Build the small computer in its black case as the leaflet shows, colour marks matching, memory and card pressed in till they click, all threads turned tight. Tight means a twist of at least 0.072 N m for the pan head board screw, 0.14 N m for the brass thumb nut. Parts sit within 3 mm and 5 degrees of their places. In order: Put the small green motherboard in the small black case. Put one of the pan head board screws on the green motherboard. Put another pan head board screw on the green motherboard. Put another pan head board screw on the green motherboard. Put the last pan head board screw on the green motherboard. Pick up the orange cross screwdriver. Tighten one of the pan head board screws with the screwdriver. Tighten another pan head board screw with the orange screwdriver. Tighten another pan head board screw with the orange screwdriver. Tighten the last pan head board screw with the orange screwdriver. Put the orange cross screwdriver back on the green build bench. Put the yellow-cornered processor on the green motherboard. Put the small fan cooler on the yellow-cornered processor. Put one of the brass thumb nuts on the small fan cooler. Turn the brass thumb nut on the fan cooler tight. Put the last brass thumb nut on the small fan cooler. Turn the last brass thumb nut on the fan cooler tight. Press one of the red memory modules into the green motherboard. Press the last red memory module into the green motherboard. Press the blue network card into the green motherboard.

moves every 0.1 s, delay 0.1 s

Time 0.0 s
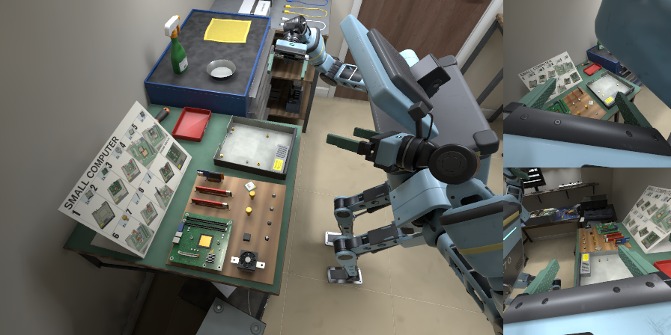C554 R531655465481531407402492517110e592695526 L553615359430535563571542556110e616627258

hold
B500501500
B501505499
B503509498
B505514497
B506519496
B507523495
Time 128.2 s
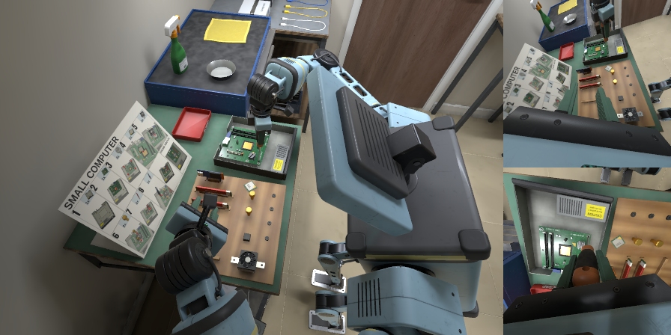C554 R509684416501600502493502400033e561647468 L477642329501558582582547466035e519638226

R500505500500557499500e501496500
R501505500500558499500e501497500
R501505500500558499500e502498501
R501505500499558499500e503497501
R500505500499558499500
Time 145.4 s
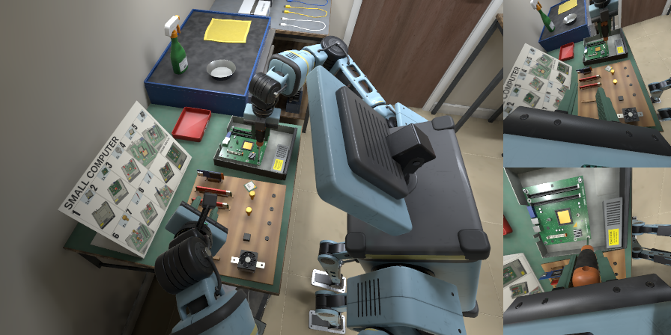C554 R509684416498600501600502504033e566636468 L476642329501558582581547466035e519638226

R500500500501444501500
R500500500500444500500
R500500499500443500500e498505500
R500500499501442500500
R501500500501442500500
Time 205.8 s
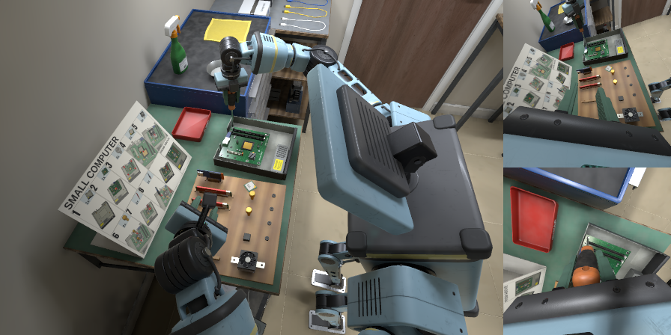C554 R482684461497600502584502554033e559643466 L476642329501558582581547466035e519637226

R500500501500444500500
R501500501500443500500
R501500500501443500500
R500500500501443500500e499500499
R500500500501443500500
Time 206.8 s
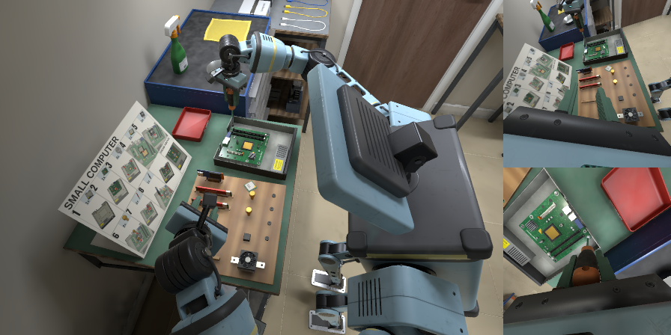C554 R482684462500600496410502543033e557646465 L476642329501558582582547466035e519637226

R500500500501443500500
R499499500501443500500
R500501500500447500500
R500504500500466500500
R500507500500492500500
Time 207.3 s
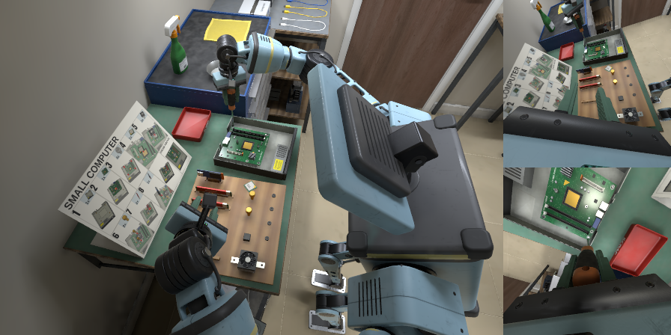C554 R482684462503600498416501446033e556646464 L476642329501558582582547466035e519637226

R500505500500522499500
R500504500499545499500
R501504501499555500500e504499503
R501504500499558500500e506497504
R501504500499559500500e504500504
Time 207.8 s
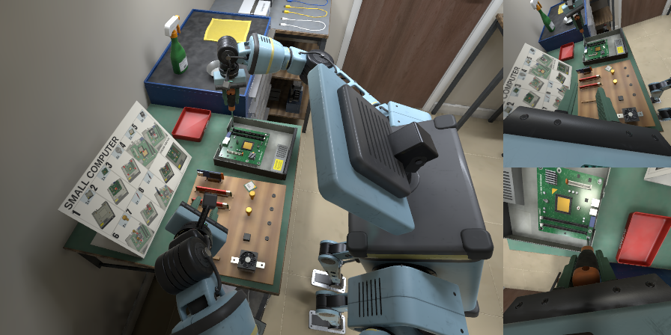C554 R482685462501600497400501504033e557645465 L476642329501558582582547466035e519637226

R500504500499558499500e505502503
R500504500499558499500e502501502
R500504500499558500500e504499503
R500504500499559500500
R500504500499559500500
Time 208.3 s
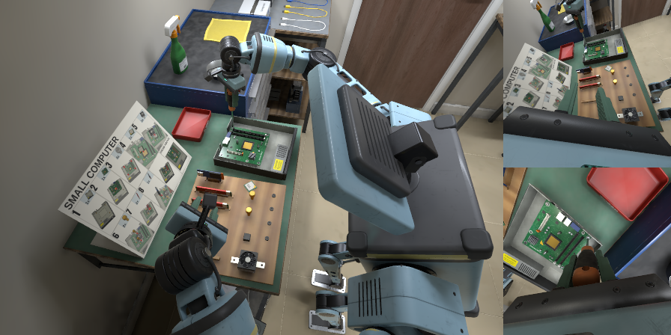C554 R482685462497600497456501590033e559645466 L477642329501558582582547466035e519637226

R499504500499558500500
R499504500499558500500
R499504500499558500500
R499504500499559500500
R499504500499558500500e500498499
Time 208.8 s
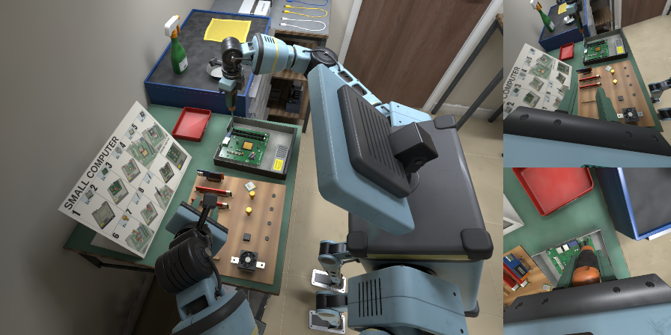C554 R482685462496600501558502582033e559645466 L477642329501558582581547466035e519637226

R499504500499558500500e499495498
R499504500499558500500
R499504500500558500500
R499504501499558500500
R500505501499558500500
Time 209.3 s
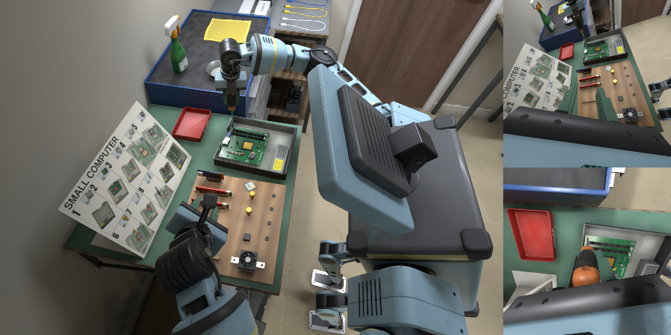C554 R482685461499600504599501489033e558643464 L477642329501558582581547466035e519637226

R500505501500558500500
R500505501500555500500
R500505501499535500500
R500505501500513500500
hold
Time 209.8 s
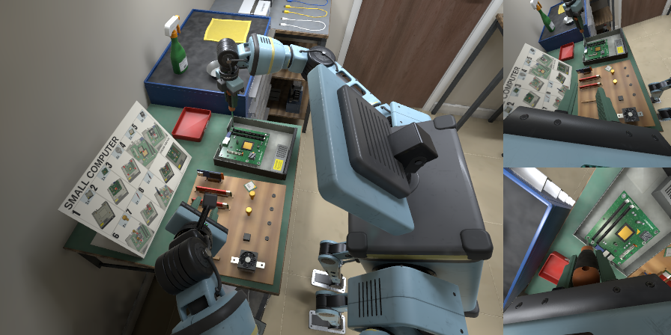C554 R482685462501600503558502419033e557643464 L477642329501558582581547466035e519637226

hold
R500501501
R500497501500497499500
R500497501500477500500
R500497500501455500500e502496501
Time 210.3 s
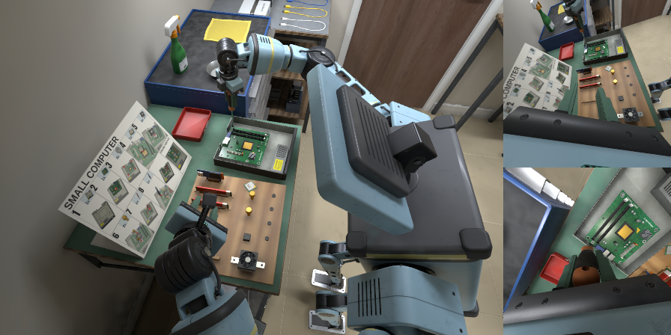C554 R481684462501600503569502428033e557643464 L476642329501558582582547466035e519637226

R500499500501446500500
R500499500500444500500
R500501500500443500500
R500500499501443500500
R501500499501443500500
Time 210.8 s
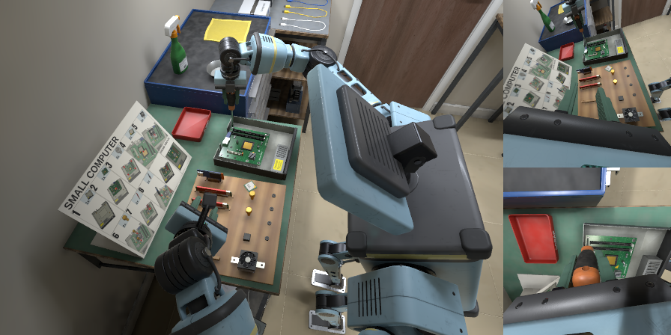C554 R482684462498600503597502524033e559643465 L476642329501558582581547466035e519637226

R501499500501443500500
R500500501501443500500
R500500500500443500500e502499501
R500500500500443499500
R500500500501443500500
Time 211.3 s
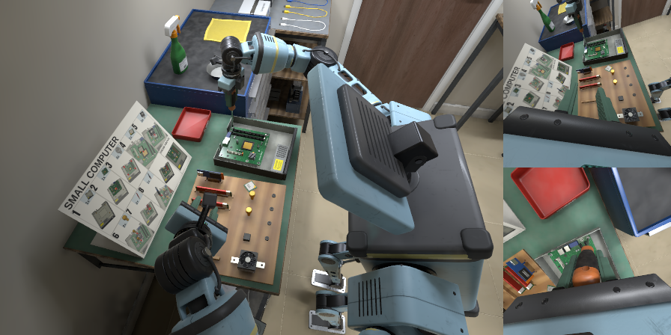C554 R482684462496600499526502597033e559644466 L476641329501558582581547466035e519637226

R501501500501443500500
R501499500500443500500
R500500500500443500500
R500500500501443500500 L500500500
R500500501501443500500
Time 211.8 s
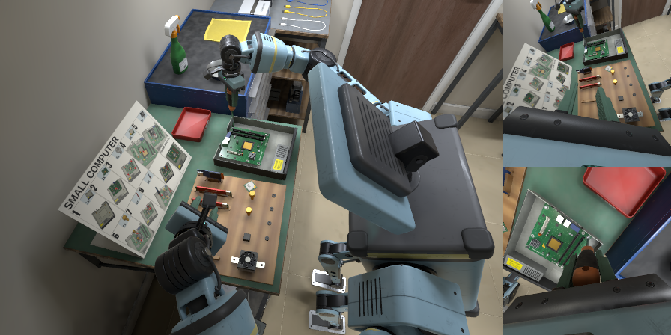C554 R482684462499600497427501569033e558645465 L476642329501558582582547466035e519637226

R500499500500443500500
R499500500500443500500e496497496 Le500501500
R499500500501443500500
R500499500501443500500
R500500500501447500500
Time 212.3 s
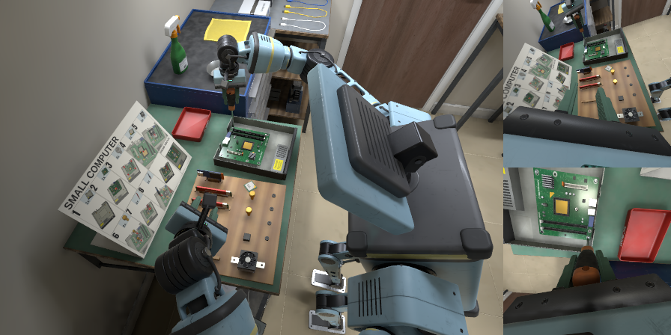C554 R482684462502600497405501469033e556645464 L476642329501558582581547466035e519637226

R500504500500467500500
R500507500500492500500
R501505500500522500500
R500505501500545499500
R500505501499556499500
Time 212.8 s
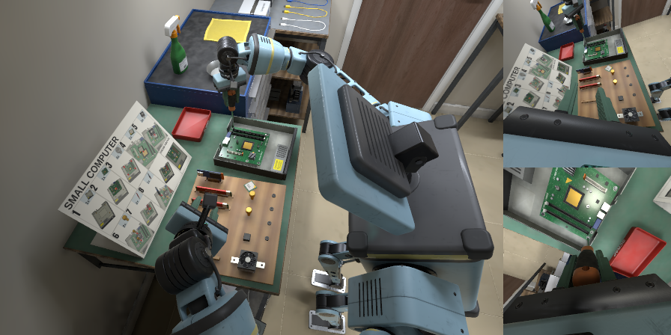C554 R482685462502600497404501473033e556646464 L477642329501558582581547466035e519637226

R501505501499558500500e505500504
R501505500499558500500e506498504
R500505500499558500500
R500505500499558499500
R500505500499558499500
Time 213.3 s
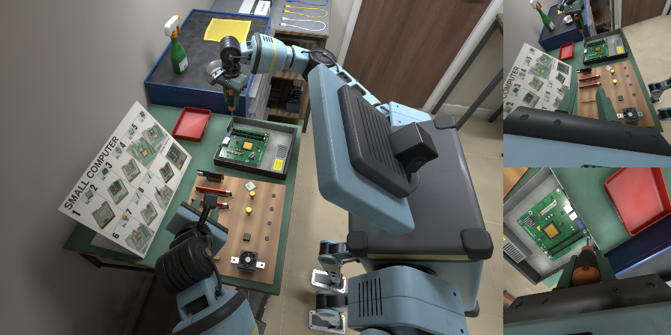C554 R482685462498600497430501571033e558645465 L477642329501558582581547466035e519637226

R500505500499558500500
R500505500499559500500
R500505500499559500500
R499505500499558500500e503498501
R499505500499558500500e501498500
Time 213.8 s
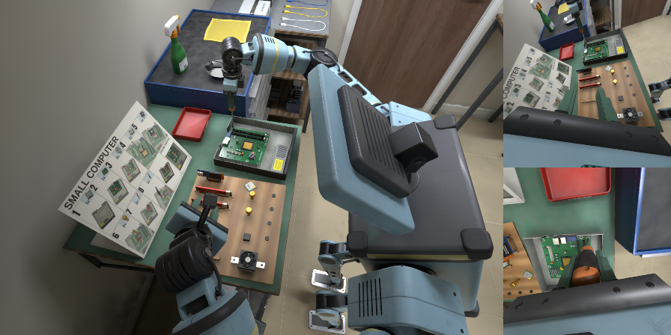C554 R482685462496600500529501596033e560645466 L477642329501558582581547466035e519637226

R499505500499558500500e499497499
R499505500499558500500
R499505500499558500500
R499505501499559500500
R499505501499558500500
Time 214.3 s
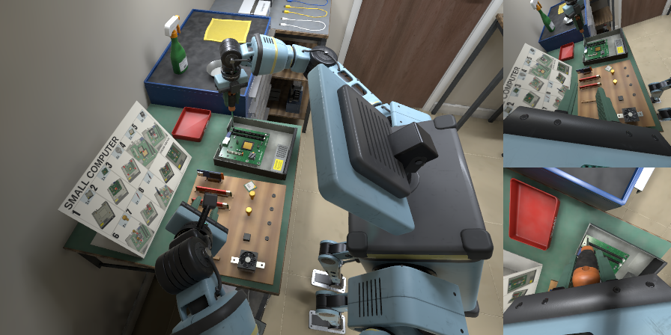C554 R482685462498600503598501520033e558643465 L477642329501558582581547466035e519637226

R499505501499558500500
R500505501500558500500
R500505501500559500500e499499498
R500505501499555500500e498498498
R500505501500535500500e499499499
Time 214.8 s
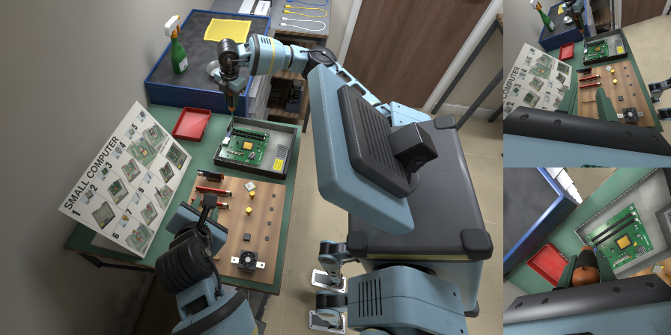C554 R482685462501600503566502425033e557643464 L477642329501558582581547466035e519637226

hold
hold
hold
R500501501
R500498501500497500500
R500497501500477500500
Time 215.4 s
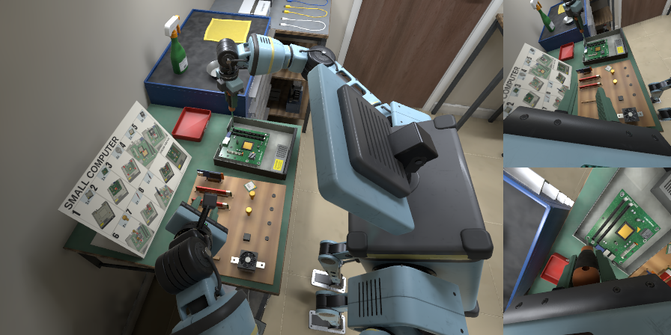C554 R482685462502600503560502420033e557642464 L476642329501558582582547466035e519637226

R500497500501456500500
R500499500501446500500
R500500500500443500500
R500500500500443500500
R500500499501443500500e502499502
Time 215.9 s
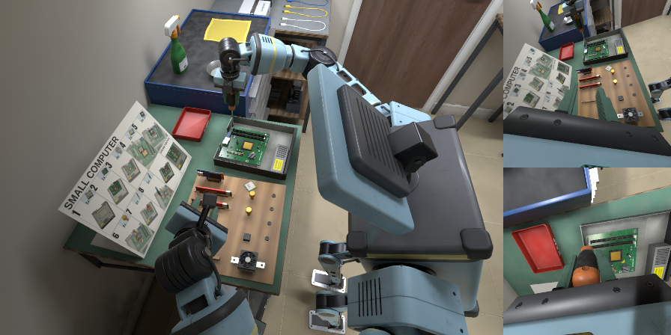C554 R482684462498600503600502503033e558644465 L476642329501558582581547466035e519637226

R500500499501443500500
R501499500501443500500
R501500500500444500500
R500500500500443500500
R500500500501443500500
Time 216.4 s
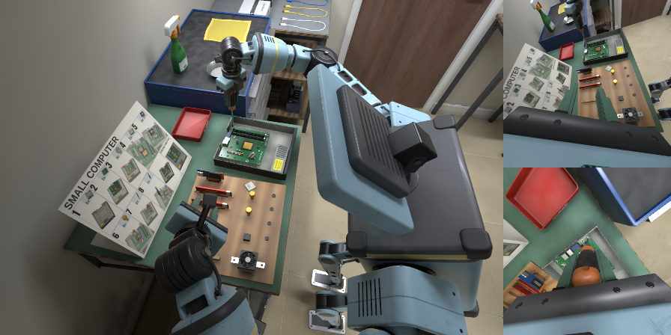C554 R482684462496600500545502589033e559645466 L476642329501558582581547466035e519637226

R500500500501443500500
R501500500501443500500e500499500
R500500500500443500500
R500500501500443500500
R500501500501443499500
